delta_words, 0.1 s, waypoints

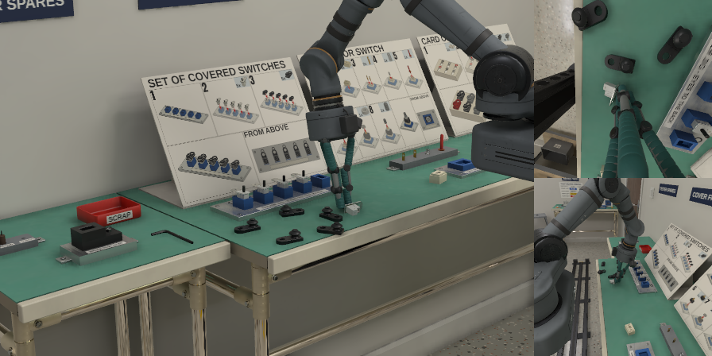R 149 583 1784, 13 97 -20, -99 12 -8, 6. Base. Camera 601, -1 28 96, 100 2 0

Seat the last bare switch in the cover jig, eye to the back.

R left 1 up 17 away 3 cw 1 close 6 B500500500
